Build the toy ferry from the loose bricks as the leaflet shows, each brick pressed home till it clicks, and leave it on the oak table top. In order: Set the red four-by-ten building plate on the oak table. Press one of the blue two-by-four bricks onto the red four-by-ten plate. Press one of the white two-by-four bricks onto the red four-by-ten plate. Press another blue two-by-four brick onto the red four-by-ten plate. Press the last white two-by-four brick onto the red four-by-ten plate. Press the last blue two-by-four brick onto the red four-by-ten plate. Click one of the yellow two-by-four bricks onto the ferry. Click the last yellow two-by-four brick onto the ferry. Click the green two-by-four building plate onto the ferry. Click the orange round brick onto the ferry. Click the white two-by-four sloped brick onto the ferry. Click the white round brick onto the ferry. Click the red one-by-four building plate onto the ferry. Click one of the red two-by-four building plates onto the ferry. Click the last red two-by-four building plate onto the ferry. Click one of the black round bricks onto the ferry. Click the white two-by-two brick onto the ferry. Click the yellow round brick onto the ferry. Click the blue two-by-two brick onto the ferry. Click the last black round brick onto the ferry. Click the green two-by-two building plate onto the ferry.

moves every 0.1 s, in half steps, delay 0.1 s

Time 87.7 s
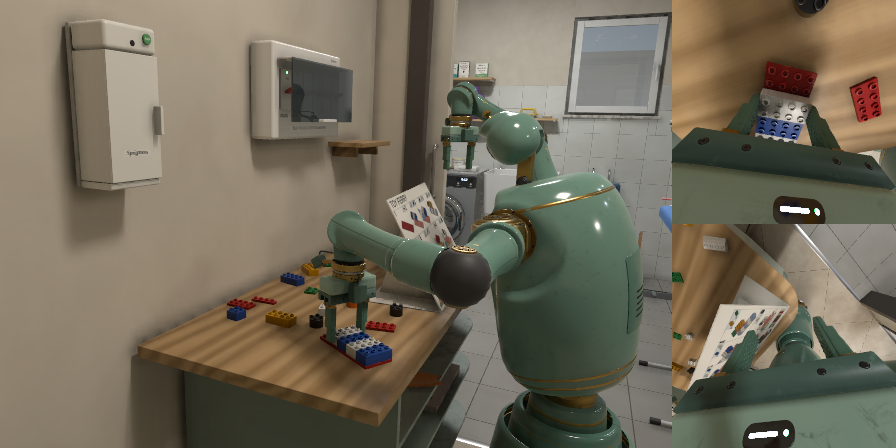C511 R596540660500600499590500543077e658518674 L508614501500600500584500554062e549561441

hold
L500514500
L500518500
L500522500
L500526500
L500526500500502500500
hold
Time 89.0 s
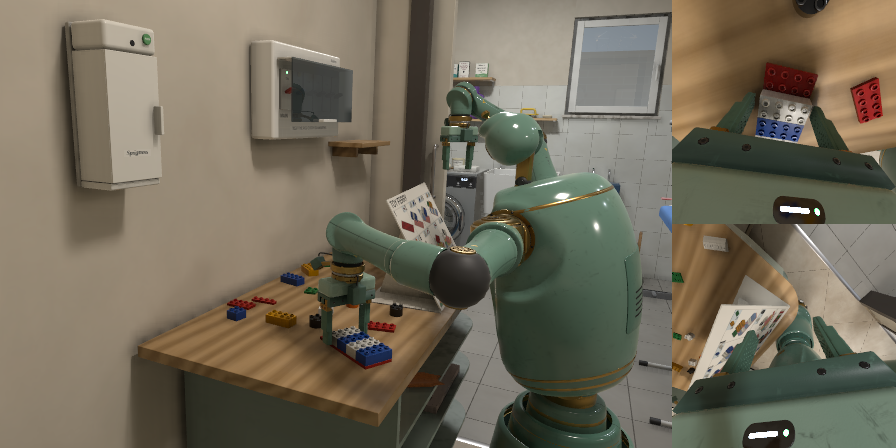C511 R595540660500600499590500543077e658518674 L508614501500600500584500554077e549561441

hold
hold
E502499
E519499
E548500
E576500
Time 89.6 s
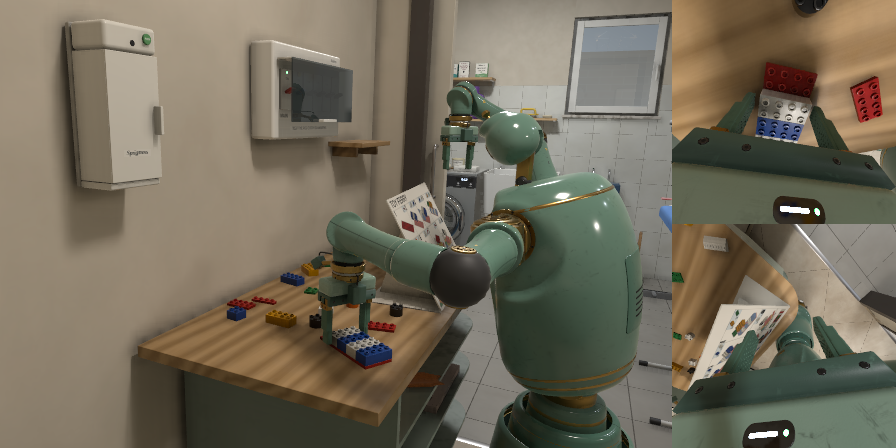C511 R595540660500600500590500543077e658518674 L508614501500600500584500554077e549561441

E588500
E578500
E550500
hold
hold
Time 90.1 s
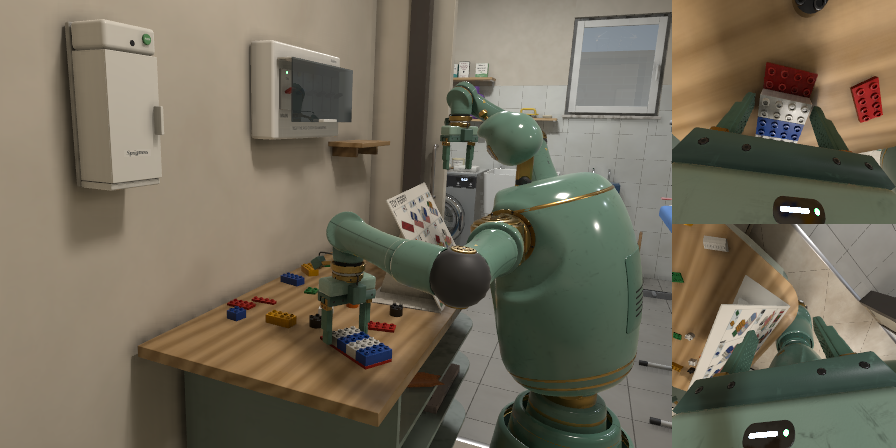C511 R595540660500600500590500543077e658518674 L508614501500600500584500554077e549561441

hold
hold
hold
hold
L502480500502500502500
L499458506505498503472e500506500
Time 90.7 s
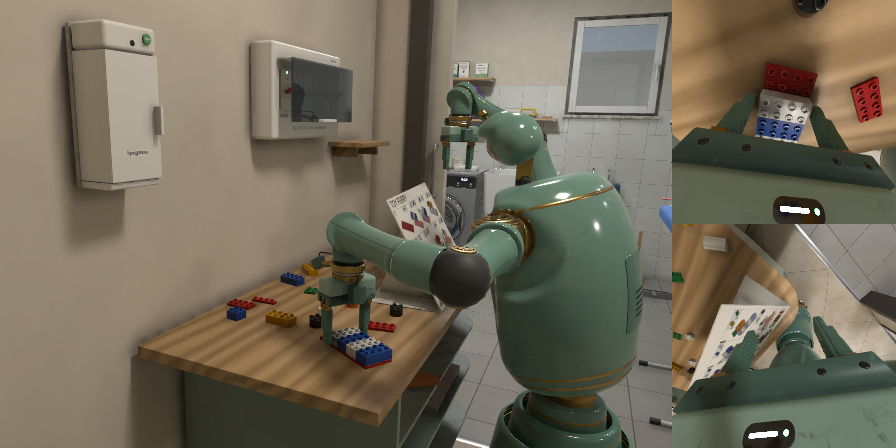C511 R595540660500600499590500543077e658518674 L508612501500600501584500554077e549561441

L489450530507494505500
L477454561509492506500
L469470585509492506500
L465484598507492507500
L463490605507492507500
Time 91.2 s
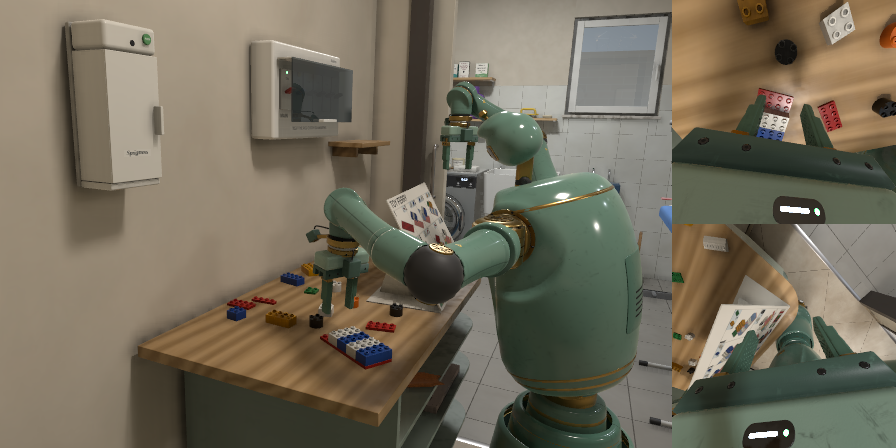C511 R595540660500600500590500543077e658518674 L502602518494600508580500559049e535562450

L463492605509492506500
L464494604511492506500
L464494604510492508500
L463494605510492508500e446500579
L463492605510492508500e452496582
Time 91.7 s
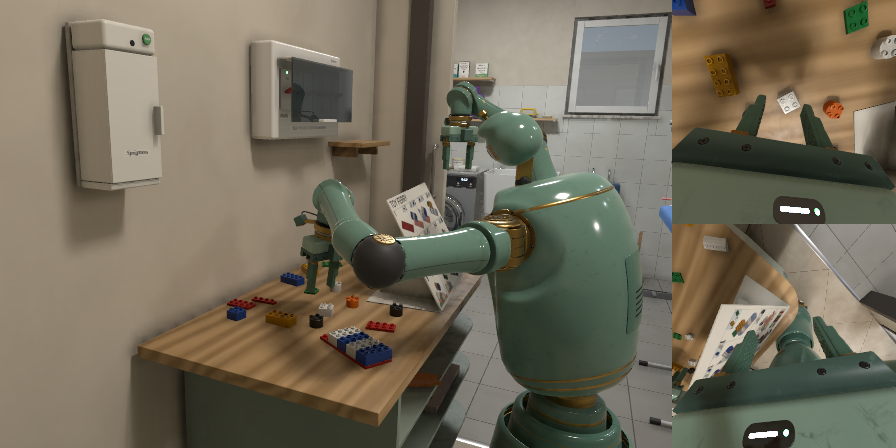C511 R595540660500600500590500543077e658518674 L491600547487598515576500565049e517562471

L462492603510492508500
L462492603510492508500
L462494603510492508500
L461494605508492511500
L460494603508492511500
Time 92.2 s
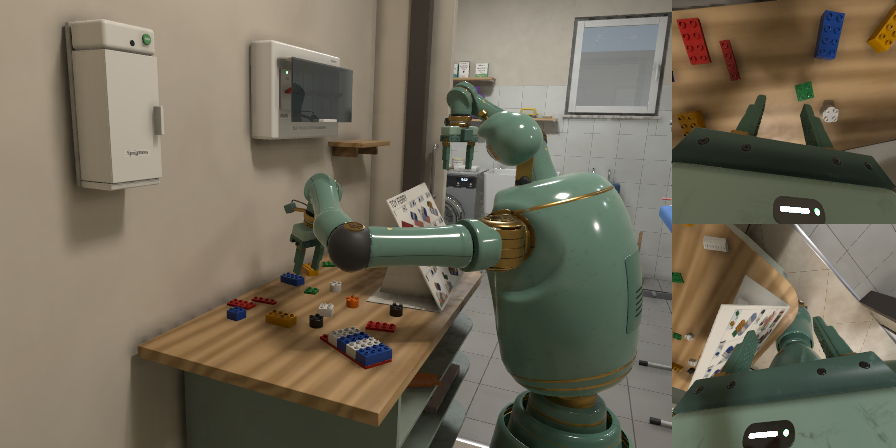C511 R595540660500600500590500543077e658518674 L481599575480596520570500571049e508562496

L462494601508492511500
L465502596508492509500
L467512587508492509500
L476522559508492509500
L487526529508494509500
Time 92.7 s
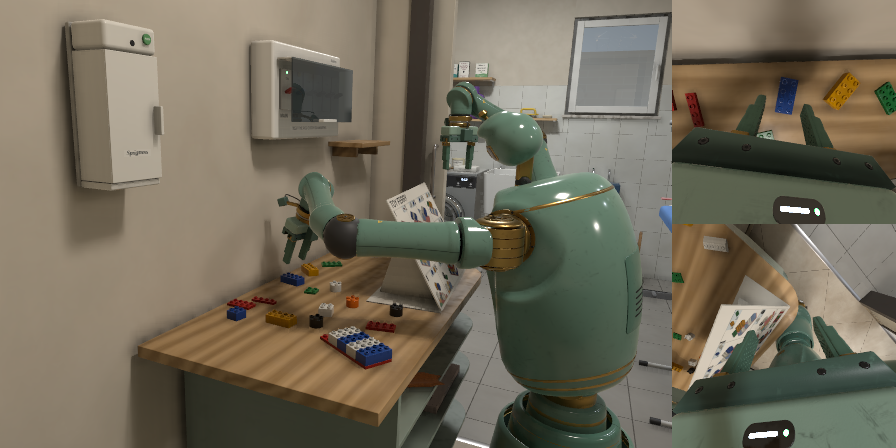C511 R595540660500600500590500543077e658518674 L472601599471593524565500576049e507564517

L493518507
hold
hold
hold
hold
hold
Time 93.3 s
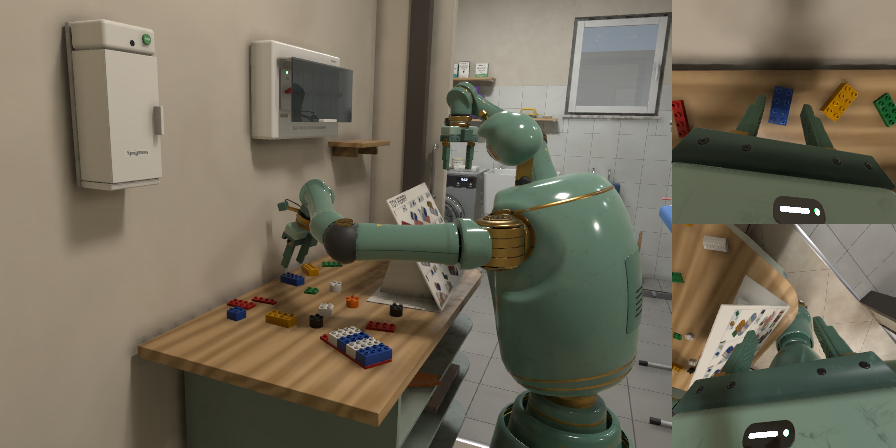C511 R595540660500600499590500543077e658518674 L471603600469591526564500577049e507566517

hold
L502514498
L503528495
L501536496
L502536498
L502532500
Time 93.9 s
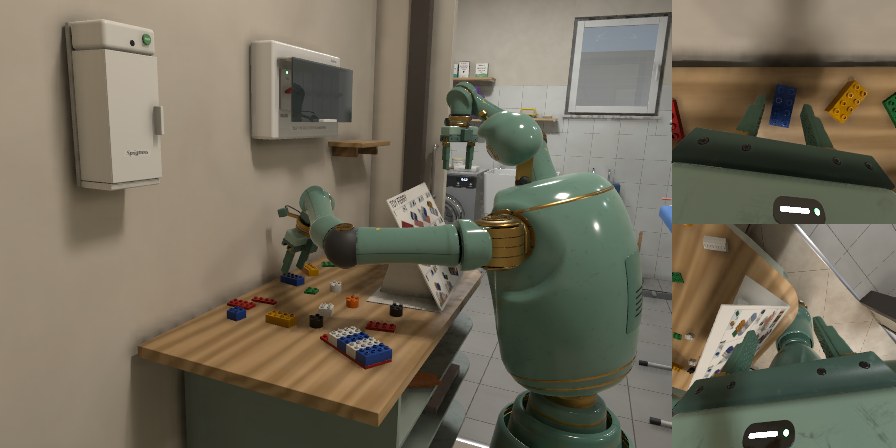C511 R595540660500600499590500543077e658518674 L471610600469591526564500577049e507570516

L502528500
L500516500
hold
hold
L502498500500500500460
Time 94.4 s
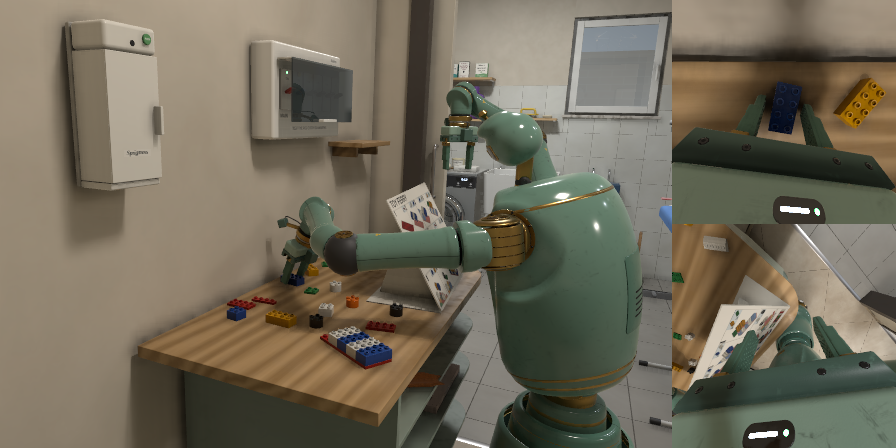C511 R595540660500600499590500543077e658518674 L472615600469591526564500577049e507572516

L502498500500500500460
L502498498500500500468
hold
hold
hold
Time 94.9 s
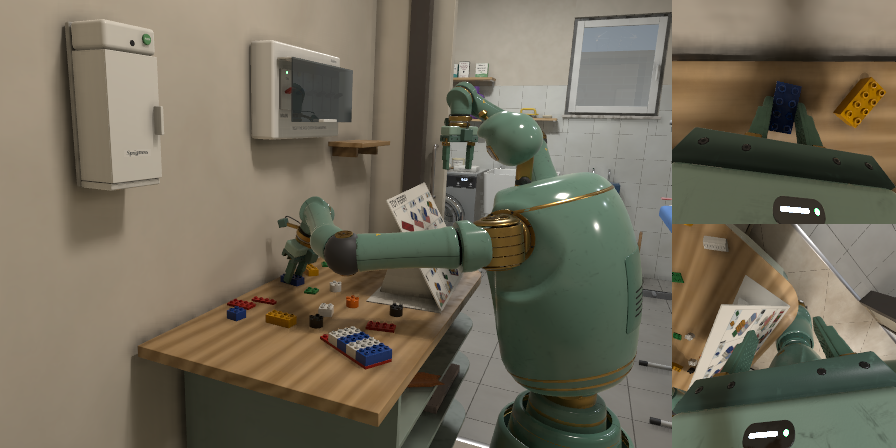C511 R595540660500600499590500543077e658518674 L472615600469591526564500577031e507572516

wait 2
L500478500
L502458498
L503446481
L503444461
L501458431
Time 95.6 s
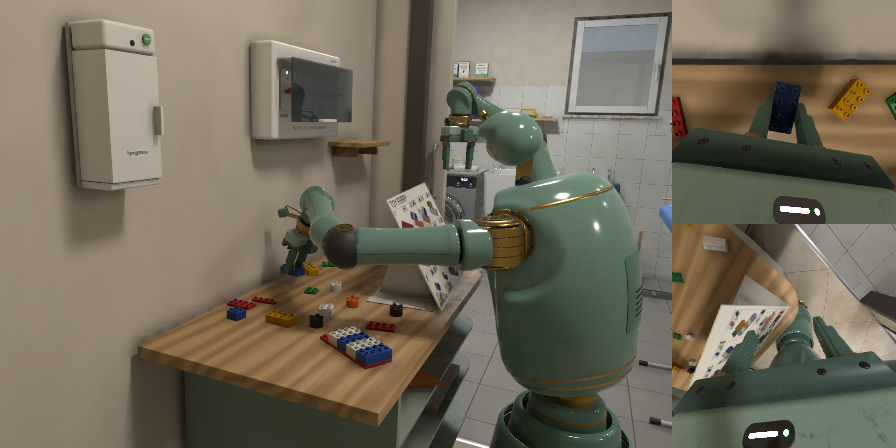C511 R595540660500600499590500543077e658518674 L472604596469591526564500577031e506567512

L501480408
L501500404
L502514412
L503524438
L502532469
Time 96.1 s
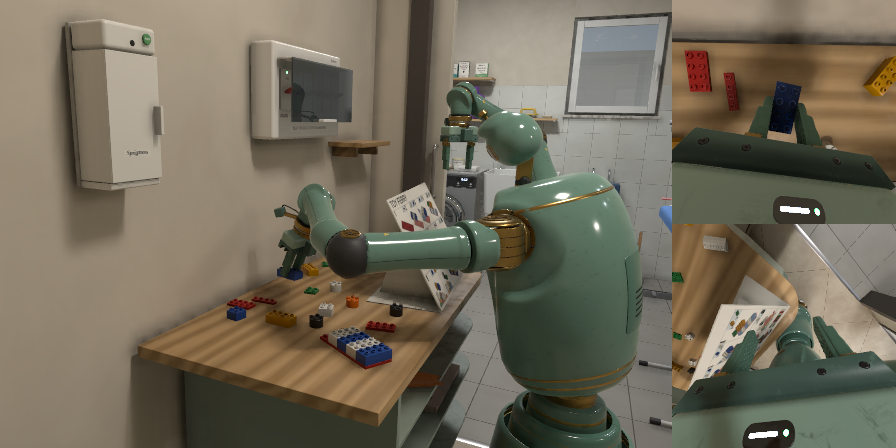C511 R595540660500600499590500543077e658518674 L472604574469591526564500577031e509567491

L500536490
L499534496
L502526498
L502520500
L502514500
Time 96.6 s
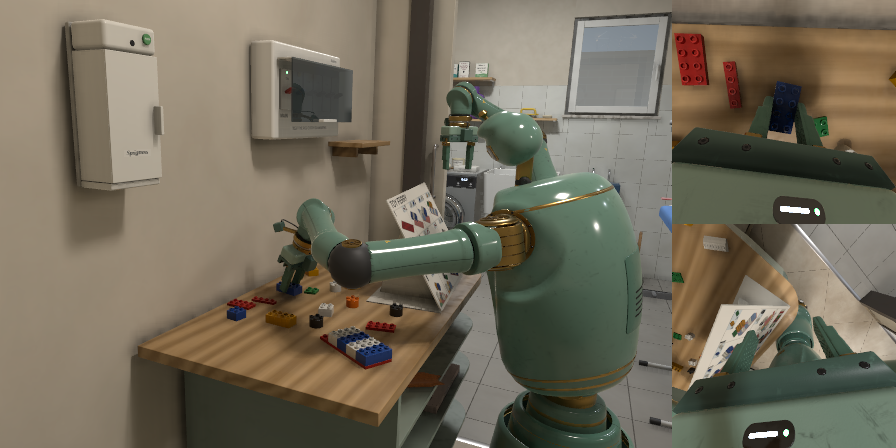C511 R595540660500600499590500543077e658518674 L472613572469591526564500577031e510571489

L500510500
hold
L500500500500500502519
hold
hold
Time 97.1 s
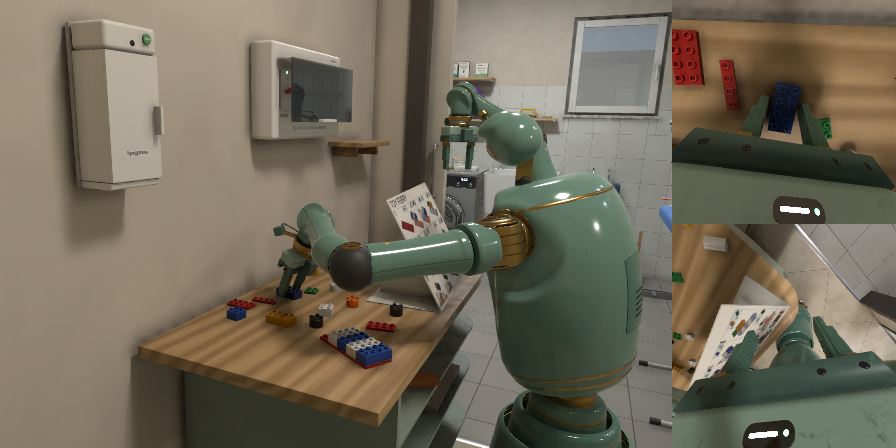C511 R595540660500600500590500543077e658518674 L472614572468591526564500577050e510572489

hold
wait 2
L504482497492500489500
L505466495484502481500
L507464497482516481500
L507470497485534485500
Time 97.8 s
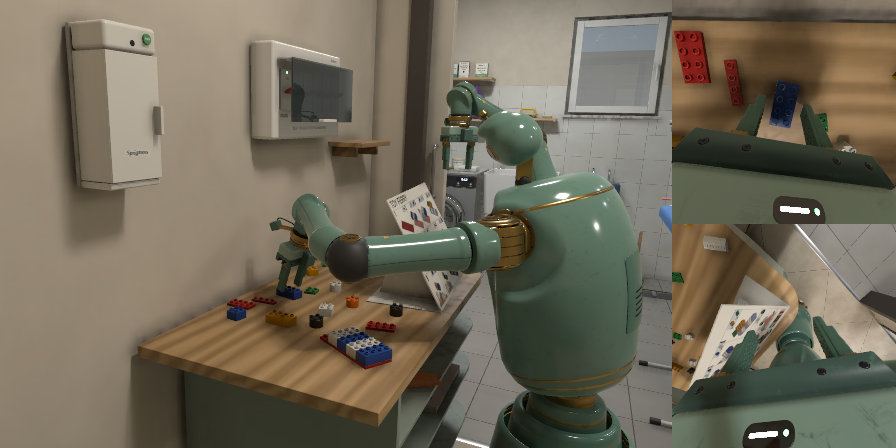C511 R595540660500600500590500543077e658518674 L473609572479596519568500574050e508567494

L505478495488548488500
L503488493488556492500
L501494492491560496500
L500496490491560496500
L498498490491560498500
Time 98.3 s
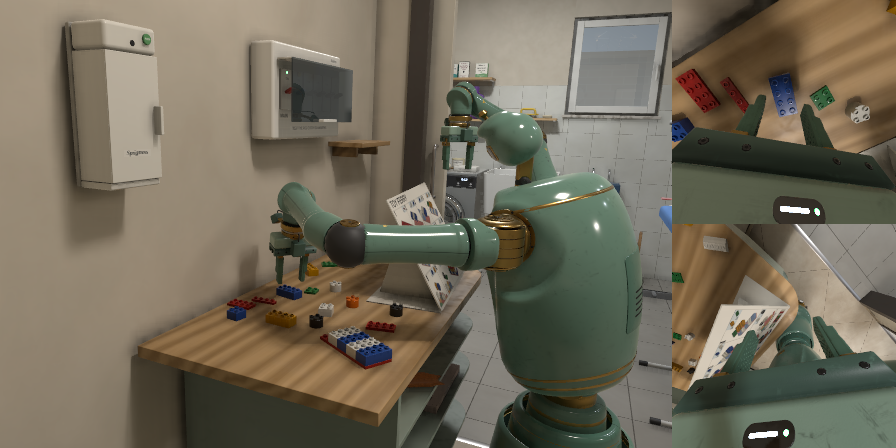C511 R595540660500600500590500543077e658518674 L473606570494599516594500535050e508562497

L499498492489560498534
L499496496490560500500
L500496502490560502500
L501496508490558502500
L502494512490558502500
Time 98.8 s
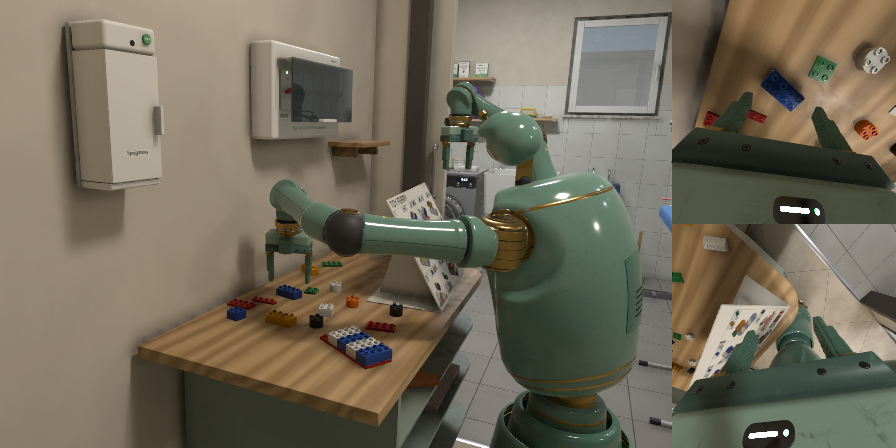C511 R595540660500600500590500543077e658518674 L473605570502600507597500474084e507557503

L502496510491556504500
L501498506493552503500
L500498502494538503500
L500500500496524503500
L500500500498512502500
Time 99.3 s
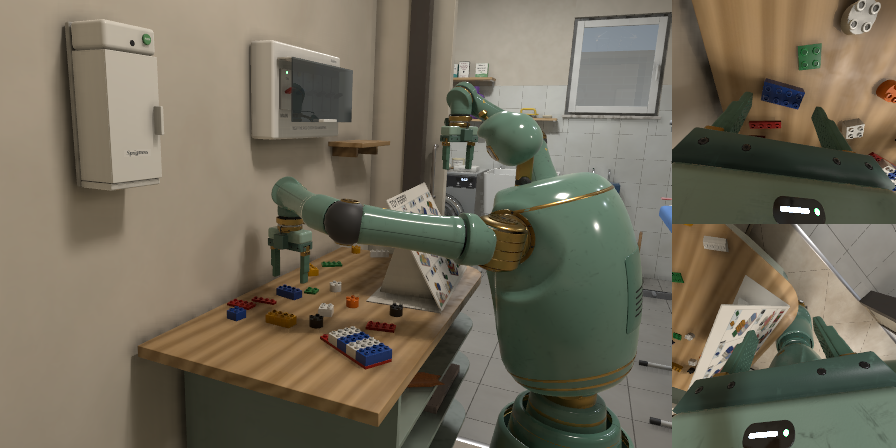C511 R595540660500600500590500543077e658518674 L473605571501600500578499437084e507554508

hold
hold
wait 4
L500512500502500500500
L500526500
L500532500
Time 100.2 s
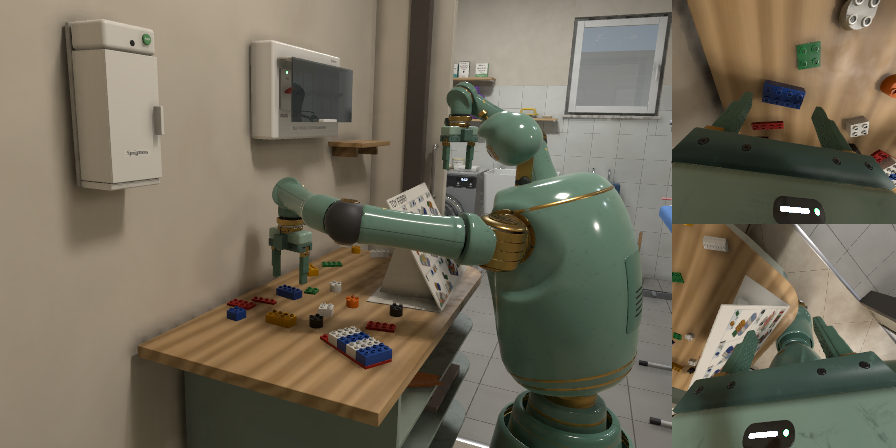C511 R595540660500600499590500543077e658518674 L473607572500600500577500436084e507555508

L500530500
L500528498
L500522498
L502512500
L502504500
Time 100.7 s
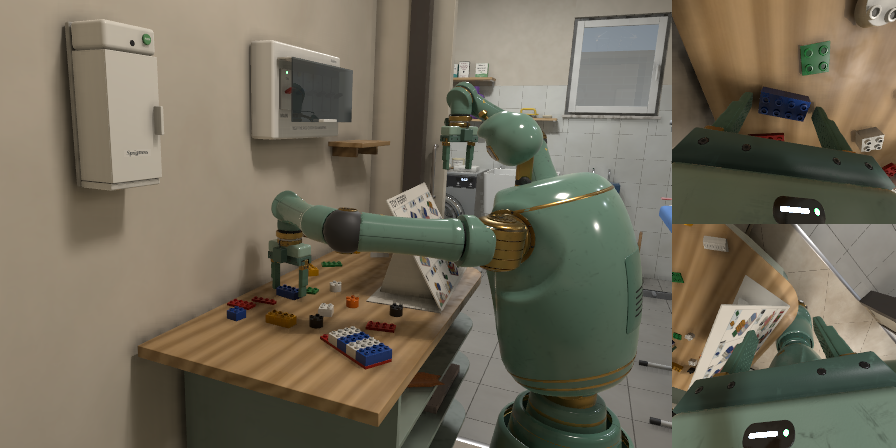C511 R595540660500600499590500543077e658518674 L472615572500600500577500436084e506559508

hold
L500498498500500500460
L500498500500500500460
L502498500500500500460
L502498500500500500490
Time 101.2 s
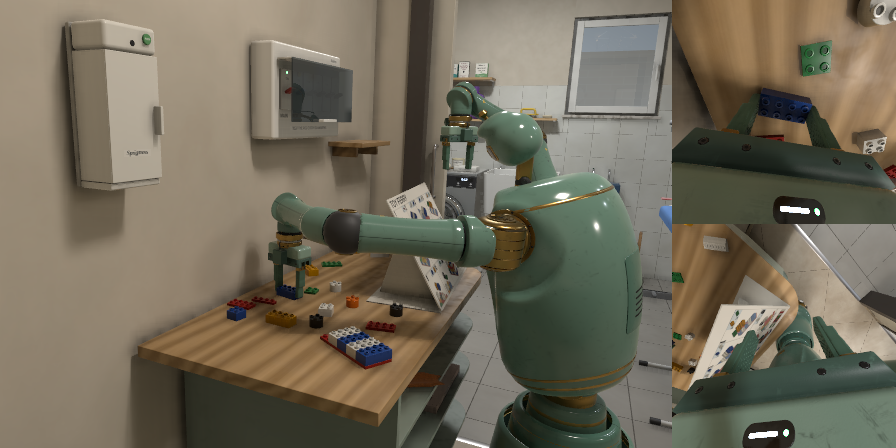C511 R595540660500600499590500543077e658518674 L472615572500600500577500436062e506559508

L500498498500500500490
L500498500500500500490
L502498500
hold
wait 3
L500478500
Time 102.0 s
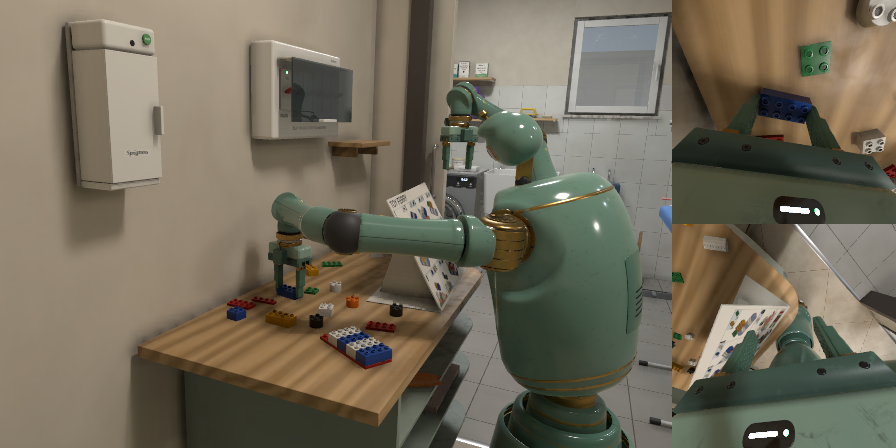C511 R595540660500600499590500543077e658518674 L473615572500600500577500436062e506559508

L502458498500498500500
L508450488500484500500
L513450473500470500500
L526460444500460500500
L540476419500456500500
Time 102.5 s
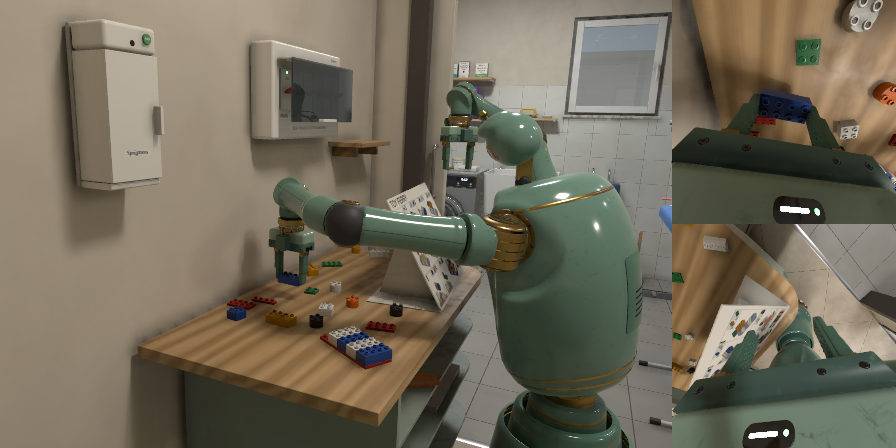C511 R595540660500600499590500543077e658518674 L476603565500600500588500453062e508553500

L548486406500456500500
L549492403500458498500
L547494404500456498500
L547494402500454498500
L549494401500452498500
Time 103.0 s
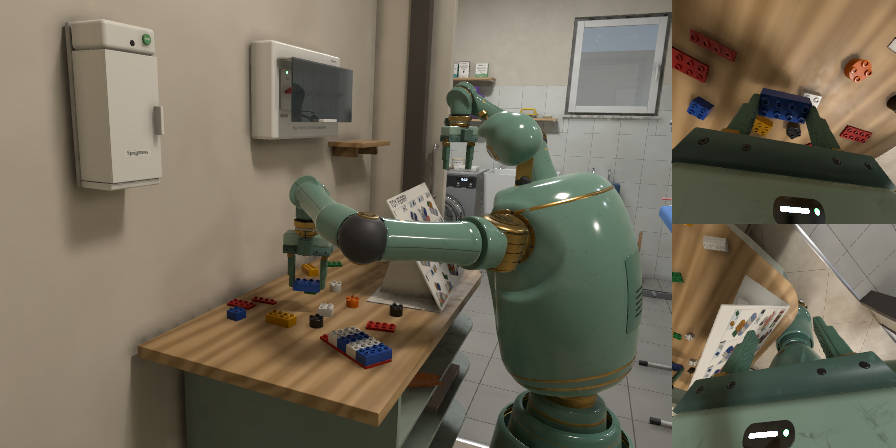C511 R595540660500600499590500543077e658518674 L488601539499600501600501493062e516556473

L549496403500452498500
L549498403498454498500
L547498404498456498500
L545508412500456498500
L537520424500456498500
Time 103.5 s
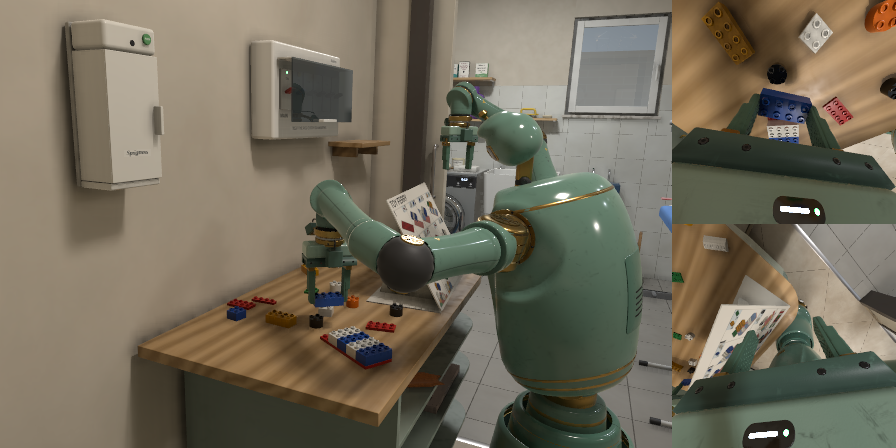C511 R595540660500600499590500543077e658518674 L501601514499600501593500536062e534562451

L523526451498464498500
L510524480498474498500
L505514493500486500500
L502504498
hold
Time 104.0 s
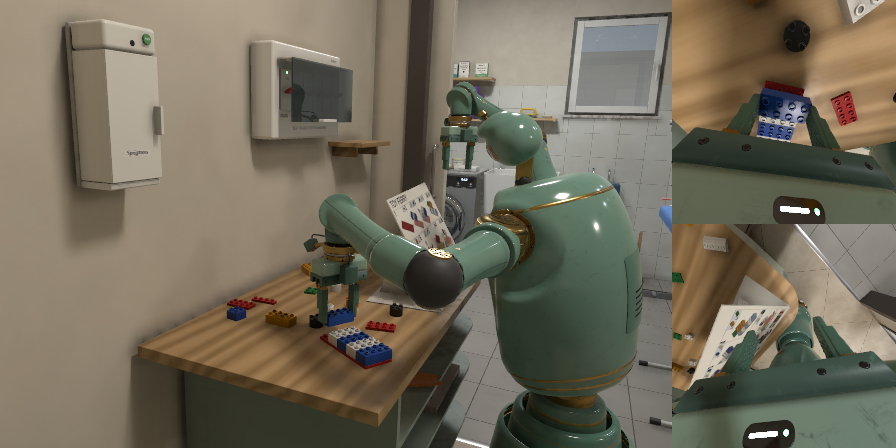C511 R595540660500600499590500543077e658518674 L504606507500600500584500554062e540564446

hold
hold
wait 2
L500512500
L498526500
L500524498
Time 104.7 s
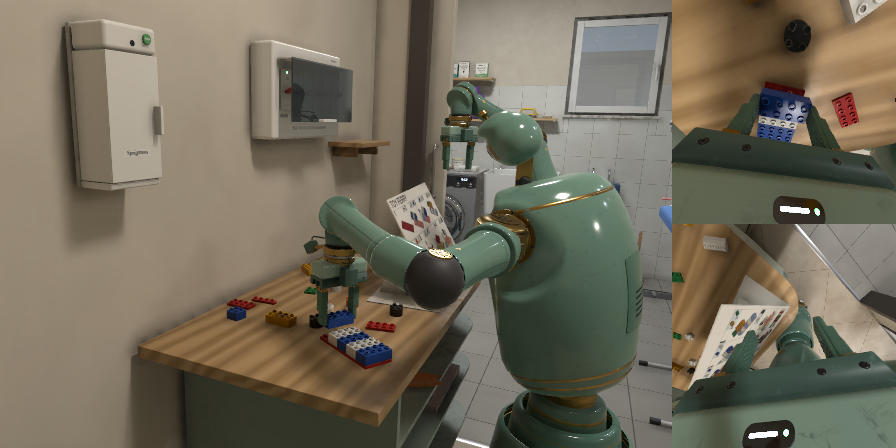C511 R595540660500600500590500543077e658518674 L504609508500600500584500554062e540564446

L501516496
L502510498
L502508500
L502508500
L500508500
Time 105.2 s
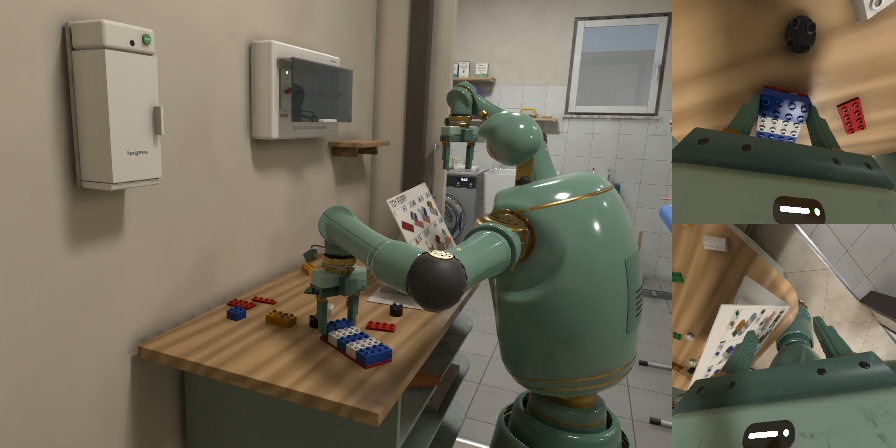C511 R595540660500600500590500543077e658518674 L504612507500600500584500554062e541564446

L500506500
L500506500
L502510498
L502514498
hold
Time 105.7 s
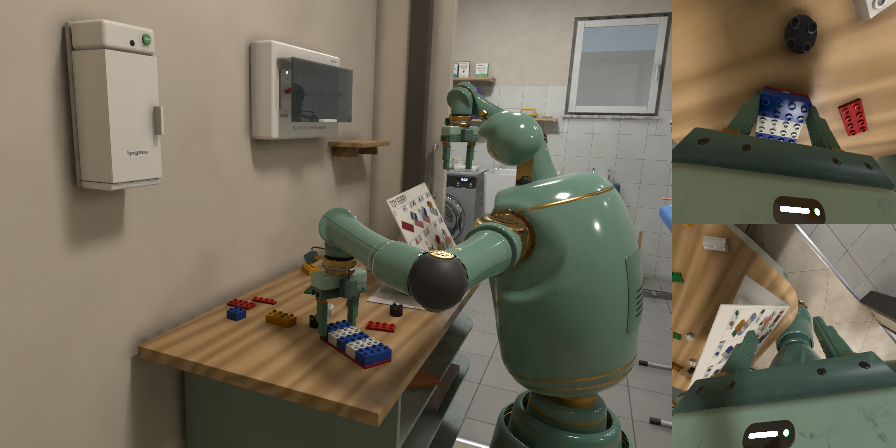C511 R596540660500600499590500543077e658518674 L504613507499600501584500554062e541564445

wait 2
L500516500
L500520500
L500524498
L502522498
L502522498
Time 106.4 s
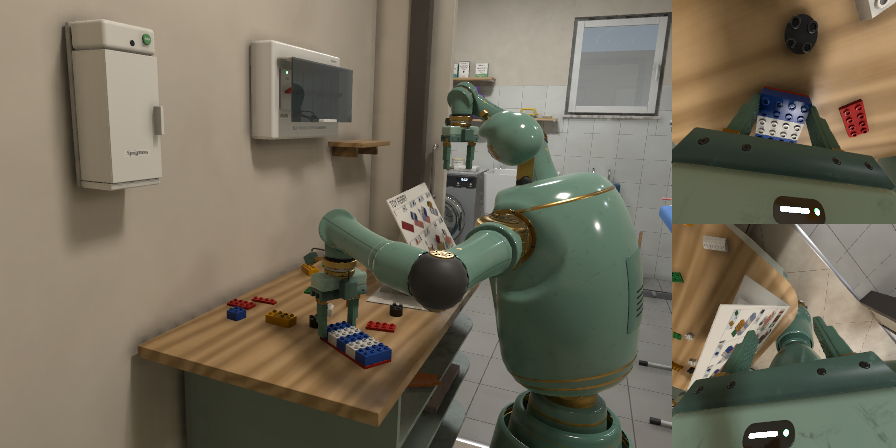C511 R596540660500600499590501543077e658518674 L504614507500600501584500554062e541564445

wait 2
L502522498500500502500
L502522498502500502500
L500522500498500500500
L500522500493500497500
L500522500493500497500
hold
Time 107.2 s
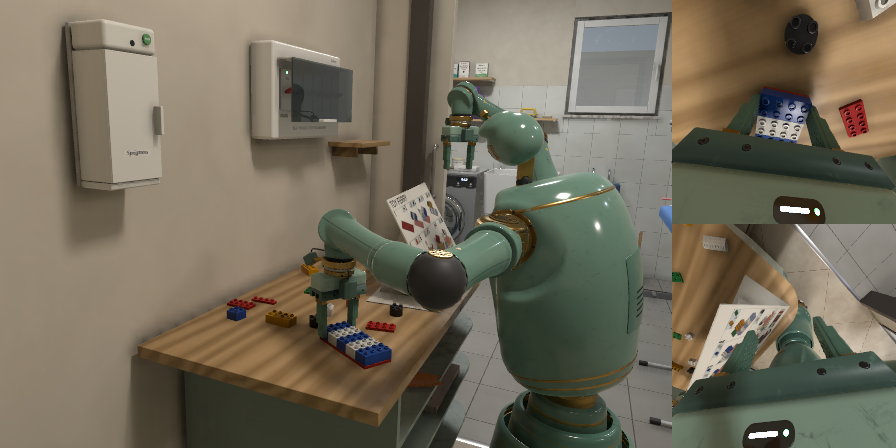C511 R596540660500600499590501543077e658518674 L504614507500600500584500554062e541564446

L502522498498500500500
L502522498500500502500
hold
hold
L502510500
L502502500500500502515
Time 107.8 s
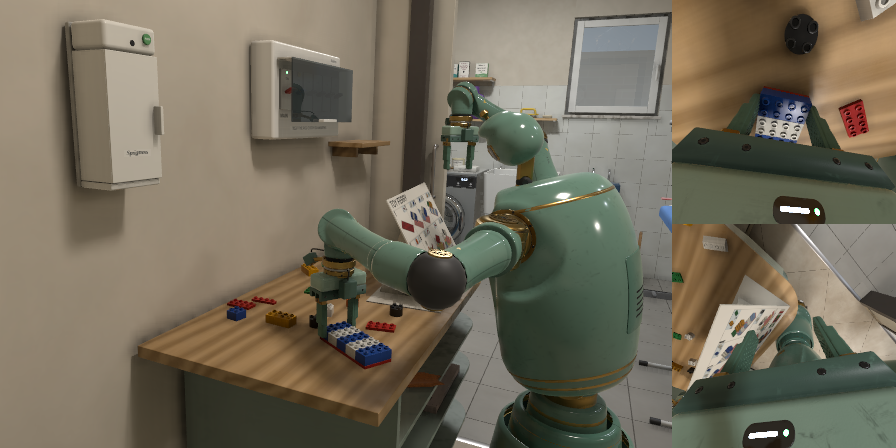C511 R596540660500600499590501543077e658518674 L504614507500600500584500554062e541564446

L502500498
hold
hold
hold
hold
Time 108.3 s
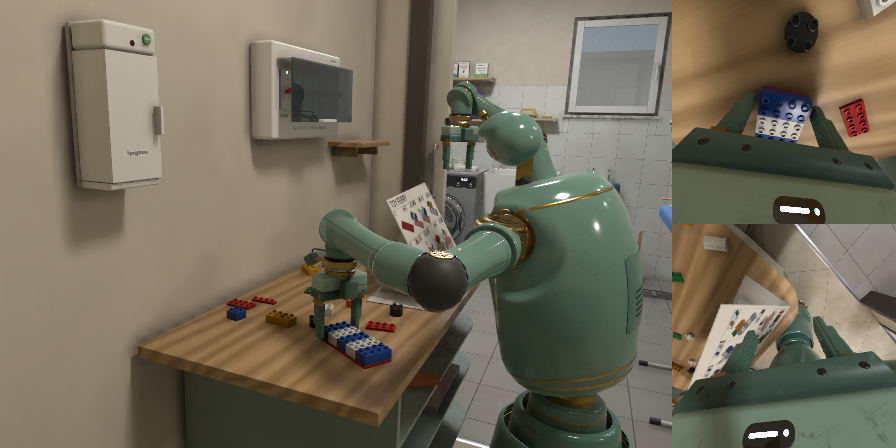C511 R595540660500600500590500543077e658518674 L504614507499600500584501554077e541564445

hold
L500478500
L498460502500504500500
L493458505500520498500
L484464511500538498507
L462470523500552500500
